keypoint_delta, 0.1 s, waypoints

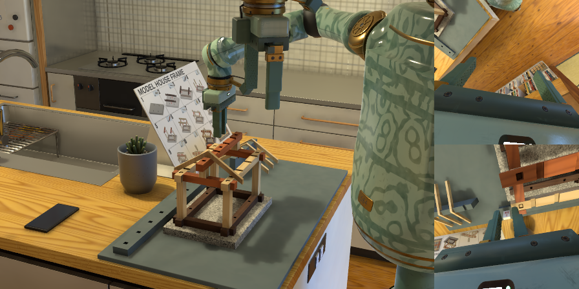R 11 532 1551, 1 100 0, -40 1 -92, 21. L 71 250 924, 0 100 0, 21 0 -98, 110. Base. Camera 732, 0 34 94, 100 -1 0

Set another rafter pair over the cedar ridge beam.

R518523571498500502498500502 L500500500
